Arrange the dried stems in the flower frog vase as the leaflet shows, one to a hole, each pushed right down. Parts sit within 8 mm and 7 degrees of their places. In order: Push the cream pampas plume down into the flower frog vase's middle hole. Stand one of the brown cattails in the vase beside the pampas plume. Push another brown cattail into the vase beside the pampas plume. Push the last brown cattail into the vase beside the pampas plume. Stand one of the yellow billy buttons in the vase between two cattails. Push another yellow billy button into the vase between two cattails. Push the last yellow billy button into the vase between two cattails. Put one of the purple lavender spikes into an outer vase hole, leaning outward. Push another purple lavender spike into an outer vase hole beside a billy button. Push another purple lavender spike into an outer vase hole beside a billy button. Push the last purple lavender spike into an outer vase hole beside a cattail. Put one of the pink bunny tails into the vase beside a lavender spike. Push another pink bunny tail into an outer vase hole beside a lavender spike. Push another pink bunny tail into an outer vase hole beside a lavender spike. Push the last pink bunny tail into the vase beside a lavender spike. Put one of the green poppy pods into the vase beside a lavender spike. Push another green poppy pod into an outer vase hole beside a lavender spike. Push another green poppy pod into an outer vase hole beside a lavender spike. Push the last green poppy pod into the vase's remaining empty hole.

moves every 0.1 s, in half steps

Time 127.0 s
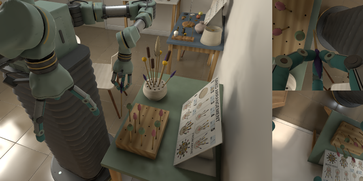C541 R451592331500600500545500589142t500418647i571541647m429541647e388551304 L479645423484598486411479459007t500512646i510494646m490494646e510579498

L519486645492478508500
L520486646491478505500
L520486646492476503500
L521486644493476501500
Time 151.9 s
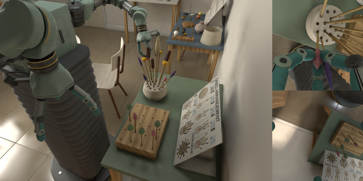C541 R451592332499600500545500589142t500418647i571541647m429541647e389551305 L514655507516591462559461429010t500513646i512494646m488493646e452579572

L504540480
hold
hold
hold
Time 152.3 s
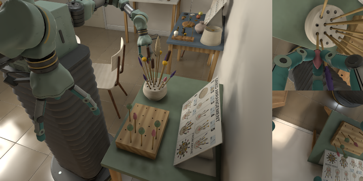C541 R451592332499600500545500589142t500418647i571541647m429541647e389551305 L514659505516591462559460429010t500513646i511494646m488494646e455580571

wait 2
Lt500494497i493505496m508504496
Lt500501500i499500500m501500500
Lt500502500i501499500m499499500
Lt500503500i502499500m498499500
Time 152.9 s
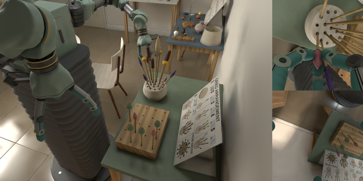C541 R451592332499600500545500589142t500418647i571541647m429541647e389551305 L514659505516591463559460429013t500515647i513493647m487493647e455580571

Lt500503500i503498500m497498500
Lt500505500i504497500m496498500
Lm496498500
Lt500502500m498499500
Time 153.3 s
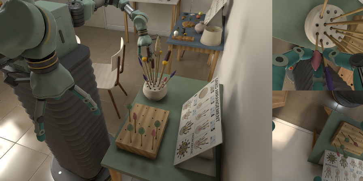C541 R451592332499600500545500589142t500418647i571541647m429541647e389551305 L514659505516591463559461429022t500519647i516491647m484491647e456580571

Lm499499500
hold
L495482507t500503500i503499500m497498500
L491456516
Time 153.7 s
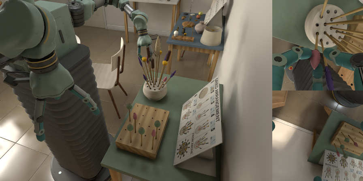C541 R451592332499600500545500589142t500418647i571541647m429541647e389551305 L514659505516591463559461429025t500520647i517490647m482490647e455580571

L483436523503504499500e463496515
L473426528504508500500i501499500e458496517
L456430521506518501500e460498513
L439436505509526504500
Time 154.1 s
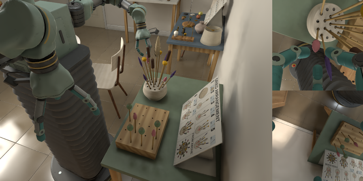C541 R451592332499600500545500589142t500418647i571541647m429541647e389552305 L511649509515592464556462426030t500523647i520489647m480488647e448579574

L425448477511536505500
L419458446512540507500
L423468415515544506500
L434478389513546505500
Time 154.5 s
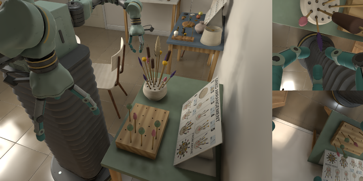C541 R451592332500600500545500589142t500418647i571541647m429541647e389551305 L499642503505595468540468414030t500523647i520488647m480488647e449578573

L448486373514546504500
L460494364512544503500
L469500359511542500500
L476504357509540499500e659518383
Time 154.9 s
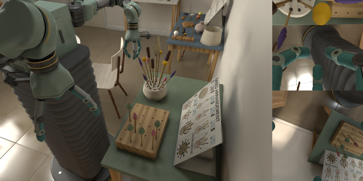C541 R451592332499600500545500589142t500418647i571541647m429541647e389551305 L492641482496597475518476405030t500523647i520488647m480488647e470581563

L481508355507540499500e650518366
L487510357508538497500
L491514357508538497500
L494516356508538497500
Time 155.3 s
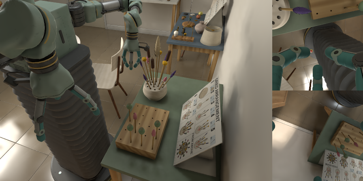C541 R451592332499600500545500589142t500418647i571541647m429541647e389551305 L490643459492598481497480402030t500523647i520488647m480488647e494584540

L498518356506538496500
L500520357507538494500
L502524357507538494500
L504526358507538494500
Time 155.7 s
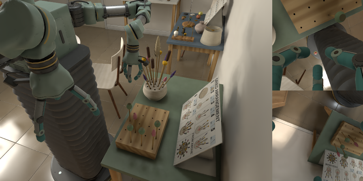C541 R451592331499600500545500589142t500418647i571541647m429541647e389551305 L490646436491599487475485404030t500523647i520488647m480488647e507586513

L506530359507540494500
L508532360509540495500
L508534364508540497500
L509534367508540497500
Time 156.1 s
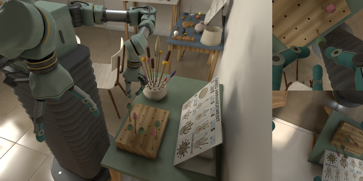C541 R451592331499600500545500589142t500418647i571541647m429541647e389551305 L492652413491599494454491411030t500523647i520488647m480488647e511586485

L509532382505538498500
L506526405505534498500
L503518436503524499500
L502510466
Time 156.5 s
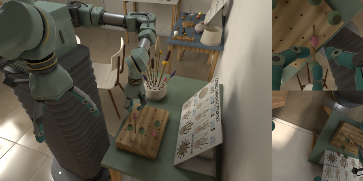C541 R451592331500600500545500589142t500418647i571541647m429541647e388551305 L493657396490600500438494422030t500523647i520488647m480488647e508586465

hold
hold
hold
hold
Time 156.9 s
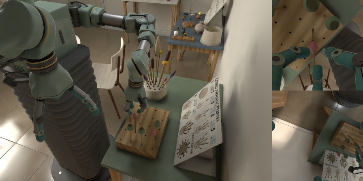C541 R451592331500600500545500589142t500418647i571541647m429541647e389551305 L493657394491600500436494423030t500523647i520488647m480488647e508587463

hold
hold
L498498504
L498498506
